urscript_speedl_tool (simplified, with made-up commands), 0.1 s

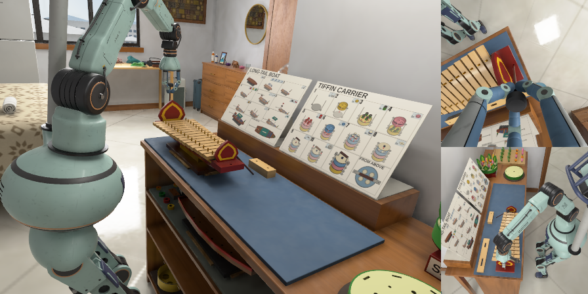R -216 259 1428, 0 100 1, 42 -1 91, 2, tips 0 -8 146, 9 5 147, -9 5 147. Base. Camera 501, 2 34 94, 100 -7 0

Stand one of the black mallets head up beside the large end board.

speedl(in_tool([-0.003, -0.002, 0.002, 0.00, 0.00, 0.00]), a=5)
rq_move(255)
set_thumb([0.000, 0.000, 0.000])
set_index([0.000, 0.000, 0.000])
set_middle([0.000, 0.000, 0.000])
set_base([0.000, 0.000, 0.00])
